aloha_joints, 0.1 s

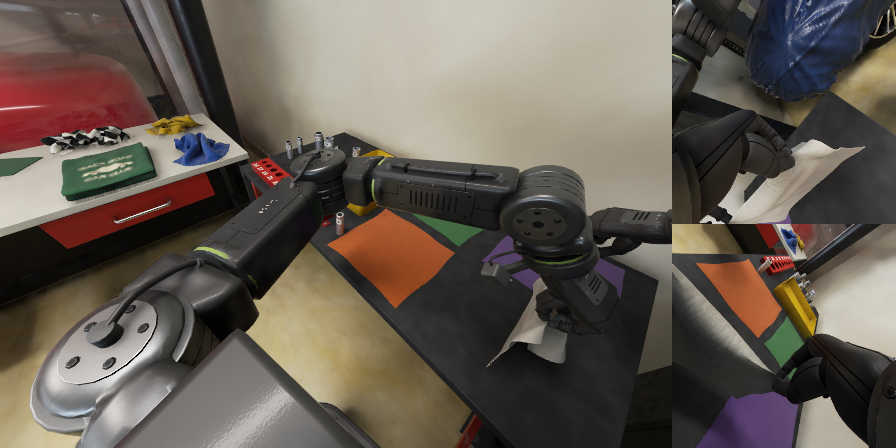R joints 105 45 -101 84 115 -53 -46, 610 -168 183, 25 -7 -97, 27 96 0, 0, tips 13 34 103, 14 46 104, 6 38 53, -9 36 47, -18 35 43. L joints 89 16 -78 105 88 -63 -18, 419 -122 180, 25 -6 -97, 23 97 0, 0, tips 11 -34 104, 14 -46 105, 6 -38 55, -8 -35 49, -18 -35 44. Torso joints 585. Base. Head 36 44. Camera 121 47 510, 58 43 -69, 59 -81 0
[1.546, 0.271, -1.354, 1.831, 1.534, -1.093, -0.319, 0.00, 0.011, -0.034, 0.104, 0.014, -0.046, 0.105, 0.006, -0.038, 0.055, -0.008, -0.035, 0.049, -0.018, -0.035, 0.044, 1.831, 0.786, -1.769, 1.460, 2.002, -0.927, -0.810, 0.00, 0.013, 0.034, 0.103, 0.014, 0.046, 0.104, 0.006, 0.038, 0.053, -0.009, 0.036, 0.047, -0.018, 0.035, 0.043, 0.585, 0.000, 0.000, 0.000, 0.631, 0.762]

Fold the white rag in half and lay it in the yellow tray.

[1.576, 0.272, -1.310, 1.781, 1.608, -1.137, -0.387, 0.00, 0.013, -0.040, 0.102, 0.015, -0.042, 0.104, 0.006, -0.038, 0.054, -0.008, -0.036, 0.048, -0.018, -0.035, 0.044, 1.857, 0.744, -1.752, 1.383, 2.041, -0.980, -0.840, 0.00, 0.014, 0.043, 0.099, 0.016, 0.036, 0.100, 0.006, 0.038, 0.054, -0.009, 0.036, 0.048, -0.018, 0.035, 0.043, 0.585, 0.000, 0.000, 0.000, 0.631, 0.762]
